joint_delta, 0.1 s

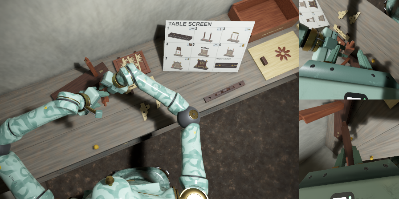R joints 90 12 -70 71 -108 83 51, 577 68 206, 3 63 -77, -35 -72 -60, 21. L joints 115 38 -88 109 121 -83 135, 505 69 279, 28 -38 -88, -55 69 -47, 54. Torso joints 289. Base. Camera 233 -112 1212, 26 -2 -96, -10 -100 0

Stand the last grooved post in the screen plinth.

R500500500500501500499479 L475488493495463521498500 B500500500
